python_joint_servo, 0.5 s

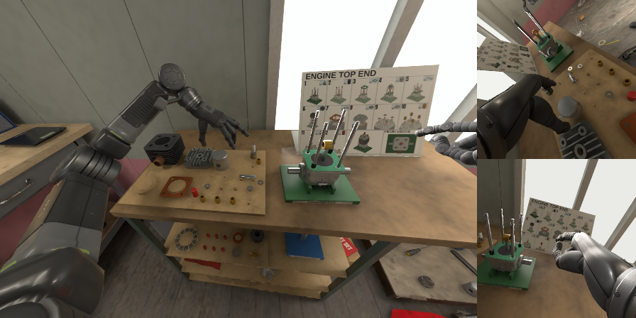R joints -18 117 39 122 -103 25 -111, 528 -191 180, 29 48 -82, 92 9 38, 0, tips 33 78 94, 29 110 121, 5 40 64, -10 38 59, -22 37 55. L joints 94 56 -57 79 111 -94 -51, 531 309 112, 0 0 -100, -20 98 0, 86, tips 15 1 124, 21 -106 124, 4 -93 125, -17 -145 97, -38 -123 85. Torso joints 169. Base. Head 25 30. Camera 169 38 409, 68 36 -64, 41 -91 -8
right.servo_j([-0.320, 2.034, 0.684, 2.121, -1.803, 0.434, -1.940])
right.gripper.move(0.000)
right.move_thumb(0.033, 0.078, 0.094)
right.move_index(0.029, 0.110, 0.121)
right.move_middle(0.005, 0.040, 0.064)
right.move_ring(-0.010, 0.038, 0.059)
right.move_little(-0.022, 0.037, 0.055)
left.servo_j([1.647, 0.981, -1.000, 1.377, 1.945, -1.642, -0.882])
left.gripper.move(0.086)
left.move_thumb(0.015, 0.001, 0.124)
left.move_index(0.021, -0.106, 0.124)
left.move_middle(0.004, -0.093, 0.125)
left.move_ring(-0.017, -0.145, 0.097)
left.move_little(-0.038, -0.123, 0.085)
torso.move(0.169)
base.move(0.000, 0.000, 0.000)
head.move(0.435, 0.525)

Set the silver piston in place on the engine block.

right.move_thumb(0.032, 0.078, 0.094)
right.move_ring(-0.010, 0.037, 0.059)
left.servo_j([1.599, 0.992, -1.001, 1.398, 1.935, -1.603, -0.900])
left.gripper.move(0.095)
left.move_thumb(0.014, 0.010, 0.122)
left.move_index(0.021, -0.108, 0.123)
